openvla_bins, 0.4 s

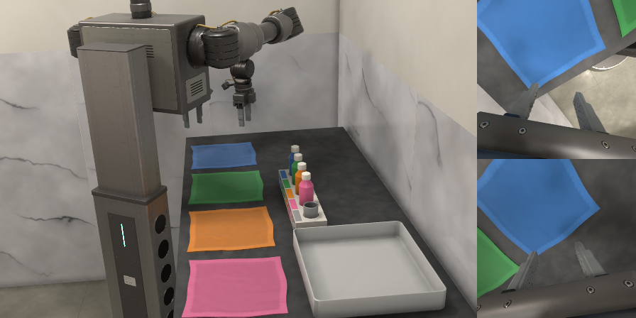R 26 -151 2246, 6 93 37, 37 -37 85, 60. L -179 -144 2259, 5 92 38, -67 31 -67, 59. Base. Camera 855, -5 -92 -38

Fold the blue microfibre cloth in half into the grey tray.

127 141 133 127 98 116 139 138 144 127 125 73 106 136 128 128 128
